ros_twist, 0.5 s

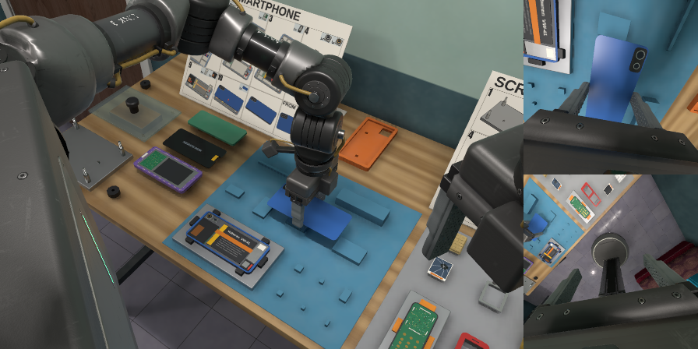R 374 -95 482, 0 0 -100, 0 -100 0, 110. L 498 334 56, 1 0 -100, 88 48 1, 74. Base. Camera 162 -170 787, 29 62 -73, 90 -43 -1

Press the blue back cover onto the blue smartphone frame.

right_twist: {linear: {x: 0.000, y: 0.000, z: 0.000}, angular: {x: 0.00, y: 0.00, z: 0.00}}
right_gripper: {position: 0.110}
left_twist: {linear: {x: -0.255, y: 0.032, z: -0.024}, angular: {x: 0.00, y: 0.00, z: 0.00}}
left_gripper: {position: 0.072}
cmd_vel: {linear: {x: 0.000, y: 0.000}, angular: {z: 0.000}}
